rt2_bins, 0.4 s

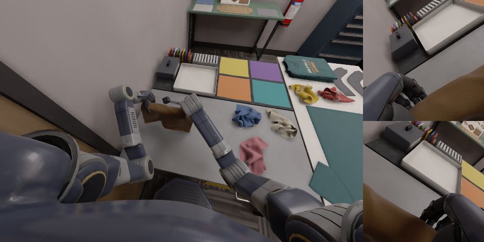R 502 78 904, 0 11 -99, 100 0 0, 46, tips 15 12 124, 21 73 125, 4 74 125, -13 67 122, -28 68 110. L 502 276 904, 0 -10 -99, -100 -1 0, 48, tips 15 -13 124, 21 -76 126, 4 -75 126, -13 -67 122, -28 -70 109. Base. Head 12 58. Camera 101 16 1462, 52 11 -85, 21 -98 0

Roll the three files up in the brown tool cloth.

0 128 128 128 128 128 128 171 128 128 128 128 128 128 128 128 128 128 128 128 128 128 128 128 128 128 128 128 128 166 128 128 128 128 128 128 128 128 128 128 128 128 128 128 128 128 128 128 128 128
